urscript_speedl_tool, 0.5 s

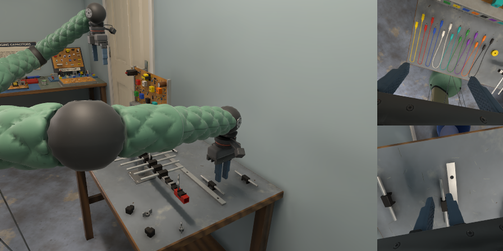R 128 507 794, -1 100 0, -79 -1 -62, 23. L -416 209 1317, 0 100 0, 61 0 -79, 110. Camera 577, 1 38 93, 100 -3 0

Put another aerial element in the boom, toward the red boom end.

speedl(in_tool([0.006, -0.011, 0.027, -0.01, 0.01, 0.13]), a=5) # right
rq_move(204) # right
speedl(in_tool([-0.001, 0.000, 0.000, 0.00, 0.00, 0.00]), a=5) # left
rq_move(0) # left
